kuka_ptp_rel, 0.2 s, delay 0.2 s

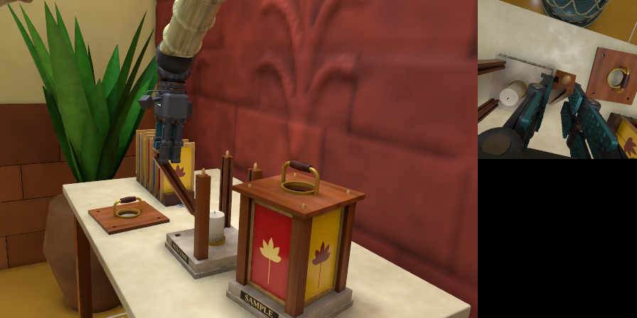R joints 119 24 56 118 -70 -61 81, 581 9 994, -7 0 -100, 1 100 0, 23. Torso joints 688. Base. Camera 223 -915 1233, 50 83 -24, 86 -51 5

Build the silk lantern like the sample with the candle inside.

PTP_REL {A1 -2.25, A2 0.63, A3 1.09, A4 -5.34, A5 7.54, A6 -6.39, A7 -6.51}
GRIP(0.0)
SET_torso({t1 -1.4})
